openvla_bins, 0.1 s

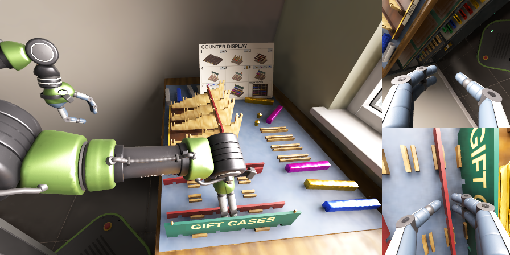R 99 227 495, 18 89 41, 5 41 -91, 19, tips 0 -18 145, 12 18 147, -12 18 147. L -396 -48 663, 35 53 77, -56 78 -29, 36, tips 0 27 146, 12 -26 147, -12 -26 147. Base. Camera 523, 1 -77 -64

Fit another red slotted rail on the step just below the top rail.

128 128 128 128 128 128 18 128 129 128 128 127 128 128 128 128 128 128 128 128 128 128 73 128 128 128 128 128 128 128 128 128 128 128 128
